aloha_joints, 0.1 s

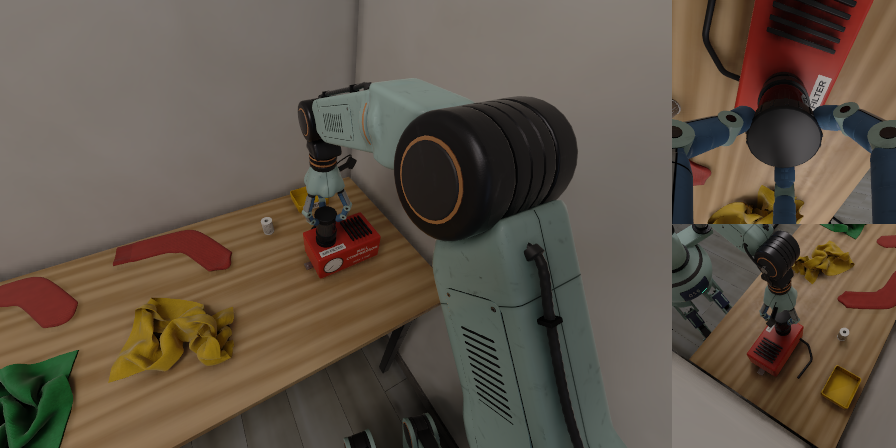R joints -11 25 76 -2 68 -169, 538 107 190, 0 0 -100, -100 -2 0, 49, tips 0 -33 146, 29 17 146, -27 16 146. Torso joints 208. Camera 55 192 657, 68 -16 -72, -23 -97 0
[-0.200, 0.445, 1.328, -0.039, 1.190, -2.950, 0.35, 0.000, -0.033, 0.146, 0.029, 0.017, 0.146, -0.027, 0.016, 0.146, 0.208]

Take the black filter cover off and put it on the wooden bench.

[-0.201, 0.435, 1.312, -0.039, 1.217, -2.949, 0.24, 0.000, -0.002, 0.131, -0.007, -0.007, 0.123, 0.009, -0.005, 0.122, 0.208]
